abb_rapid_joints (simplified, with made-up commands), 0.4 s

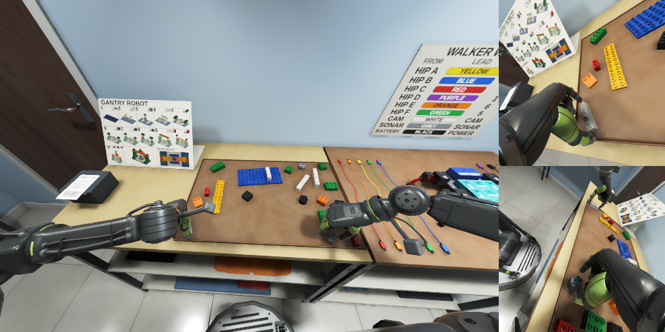R joints 32 94 -55 126 111 -42 -55, 302 -292 39, 0 1 -100, 33 94 1, 27, tips 15 18 124, 15 75 125, 6 44 74, -10 40 66, -22 39 60. L joints 65 48 -87 133 30 -95 97, 398 164 33, 0 0 -100, -97 -25 0, 48, tips 15 -4 124, 15 -90 126, 6 -44 74, -10 -40 66, -21 -39 60. Torso joints 393. Base. Camera 103 -11 547, 72 -9 -68, -12 -99 0
T_ROB_R: MoveAbsJ [32.0,93.8,-55.4,125.5,110.9,-42.4,-54.7], v10, fine, tool0;
T_ROB_R: g_MoveTo 26.9;
T_ROB_R: Set_thumb [15.2,17.7,124.1];
T_ROB_R: Set_index [15.1,75.5,125.3];
T_ROB_R: Set_middle [6.2,43.6,74.3];
T_ROB_R: Set_ring [-9.8,40.0,66.1];
T_ROB_R: Set_little [-21.5,39.1,59.7];
T_ROB_L: MoveAbsJ [64.8,48.3,-86.7,133.0,30.4,-95.2,96.9], v10, fine, tool0;
T_ROB_L: g_MoveTo 47.9;
T_ROB_L: Set_thumb [15.3,-3.8,124.2];
T_ROB_L: Set_index [15.1,-89.7,125.7];
T_ROB_L: Set_middle [6.1,-43.8,74.4];
T_ROB_L: Set_ring [-9.5,-39.7,65.7];
T_ROB_L: Set_little [-20.8,-39.5,59.7];
Set_torso [392.9];
Set_base [0.0,0.0,0.0];

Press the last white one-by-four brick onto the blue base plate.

T_ROB_R: MoveAbsJ [31.0,92.7,-56.3,124.5,109.7,-41.1,-55.4], v40, fine, tool0;
T_ROB_R: g_MoveTo 19.3;
T_ROB_R: Set_thumb [15.2,22.6,124.1];
T_ROB_R: Set_index [15.1,70.5,125.3];
T_ROB_R: Set_middle [6.2,43.6,74.2];
T_ROB_R: Set_ring [-9.8,40.1,66.8];
T_ROB_R: Set_little [-21.1,38.6,59.0];
T_ROB_L: MoveAbsJ [64.0,48.2,-87.3,132.3,29.3,-94.3,97.0], v20, fine, tool0;
T_ROB_L: g_MoveTo 40.3;
T_ROB_L: Set_thumb [15.3,-9.8,124.2];
T_ROB_L: Set_index [15.1,-86.7,125.7];
T_ROB_L: Set_middle [6.1,-43.8,74.5];
T_ROB_L: Set_ring [-9.6,-39.7,65.8];
T_ROB_L: Set_little [-20.6,-39.5,59.8];
